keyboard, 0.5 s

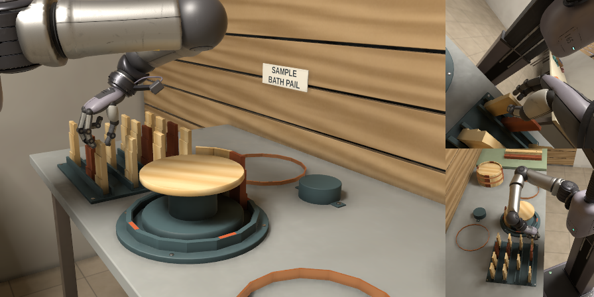R -257 267 924, -6 100 -4, -84 -7 -54, 19, tips 12 23 104, 20 55 105, 5 55 105, -8 33 55. Base. Camera 380, 0 29 96, 100 0 0

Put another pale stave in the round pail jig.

> f5 w1 x8 thumb 0 4 0 index 0 -4 0 middle 1 -5 0
